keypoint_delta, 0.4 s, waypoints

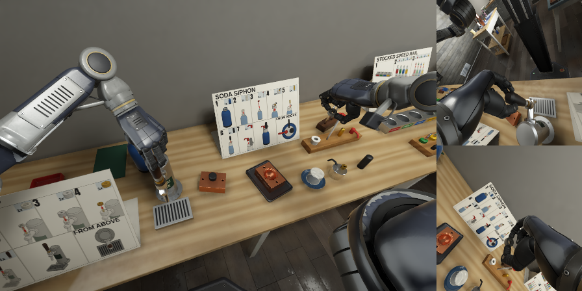R 321 350 427, 11 94 32, -54 -21 82, 9, tips 18 30 106, 18 62 108, 6 45 64, -10 42 58, -22 41 52. L -178 404 302, 0 100 0, -77 0 64, 27, tips 16 -25 125, 24 -67 126, 6 -67 126, -10 -40 66, -21 -39 59. Base. Head -17 49. Camera 726, 0 75 66, 100 0 0

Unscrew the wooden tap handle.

R500499501496500502501502495t500501499i500495498r500500500l501499501 L500501500508499478492499524t501482495i499508498m500508497r500500495l501499496 B500500499 E501500
